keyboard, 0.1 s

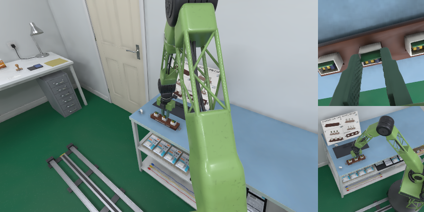R 43 676 728, 0 100 0, 81 0 -59, 27. Head -9 39. Camera 1525, 0 63 78, 100 0 0

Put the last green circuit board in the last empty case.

> f2 x6
